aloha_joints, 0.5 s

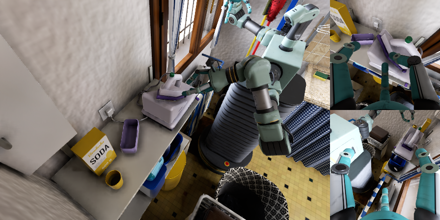R joints 92 22 -25 95 -94 122 -128, 351 -43 342, -32 79 -53, 95 22 -24, 142, tips 0 -82 147, 71 41 147, -71 41 147. L joints 93 109 -39 128 -128 107 -49, 306 547 258, 78 29 -55, 59 -63 51, 56, tips 0 19 147, 60 -34 147, -17 -10 147. Torso joints 440. Camera 133 1030 739, 32 -53 -79, -84 -54 2
[1.617, 1.900, -0.682, 2.235, -2.231, 1.873, -0.850, 0.39, 0.000, 0.019, 0.147, 0.060, -0.034, 0.147, -0.017, -0.010, 0.147, 1.602, 0.378, -0.444, 1.662, -1.634, 2.135, -2.229, 1.00, 0.000, -0.082, 0.147, 0.071, 0.041, 0.147, -0.071, 0.041, 0.147, 0.440]

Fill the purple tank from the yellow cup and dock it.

[1.655, 1.930, -1.026, 2.039, -2.439, 1.635, -0.577, 0.39, 0.000, 0.019, 0.147, 0.061, -0.035, 0.147, -0.016, -0.010, 0.147, 1.604, 0.377, -0.445, 1.660, -1.634, 2.135, -2.229, 1.00, 0.000, -0.082, 0.147, 0.071, 0.041, 0.147, -0.071, 0.041, 0.147, 0.439]
